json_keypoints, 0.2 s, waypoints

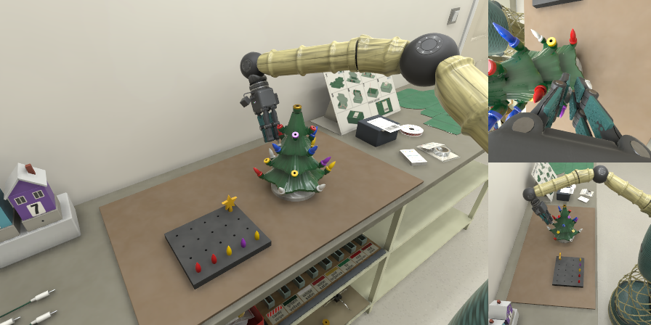R 846 -81 1017, -50 1 -87, 86 -7 -50, 11. Base. Camera 126 377 1466, 76 -37 -54, -47 -88 -5
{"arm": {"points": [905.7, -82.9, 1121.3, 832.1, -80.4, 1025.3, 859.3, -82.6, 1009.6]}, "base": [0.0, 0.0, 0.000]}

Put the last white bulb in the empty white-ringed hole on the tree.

{"arm": {"points": [903.7, -82.4, 1116.1, 834.9, -80.4, 1017.3, 852.2, -81.7, 1007.3]}, "base": [0.5, 0.0, 0.000]}
